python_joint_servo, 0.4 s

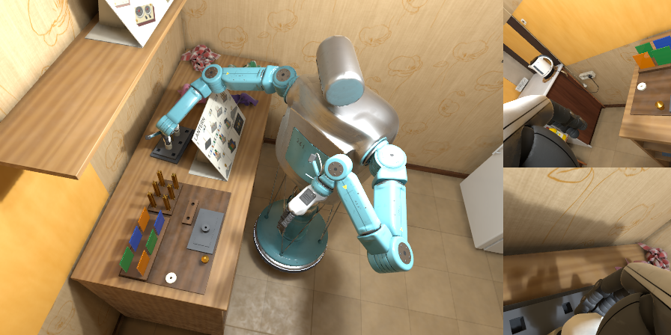R joints 67 60 -85 69 54 -90 130, 435 -575 94, 0 0 -100, -41 -91 0, 29, tips 16 23 125, 24 68 125, 6 67 126. L joints 84 44 -51 140 69 -115 80, 376 171 387, 0 0 -100, -100 0 0, 96, tips 15 12 123, 21 -106 124, 4 -106 125. Torso joints 377. Base. Camera 807 391 1271, -41 -41 -82, -77 63 7
right.servo_j([1.177, 1.046, -1.492, 1.199, 0.941, -1.569, 2.262])
right.gripper.move(0.029)
right.move_thumb(0.016, 0.023, 0.125)
right.move_index(0.024, 0.068, 0.125)
right.move_middle(0.006, 0.067, 0.126)
left.servo_j([1.462, 0.766, -0.885, 2.444, 1.210, -2.012, 1.392])
left.gripper.move(0.096)
left.move_thumb(0.015, 0.012, 0.123)
left.move_index(0.021, -0.106, 0.124)
left.move_middle(0.004, -0.106, 0.125)
torso.move(0.377)
base.move(0.000, 0.000, 0.000)

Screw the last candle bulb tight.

right.servo_j([1.184, 1.163, -1.566, 1.396, 0.837, -1.396, 2.092])
right.gripper.move(0.036)
right.move_thumb(0.015, 0.020, 0.125)
right.move_index(0.024, 0.073, 0.125)
right.move_middle(0.006, 0.073, 0.126)
left.servo_j([1.458, 0.767, -0.887, 2.446, 1.206, -2.010, 1.392])
torso.move(0.378)
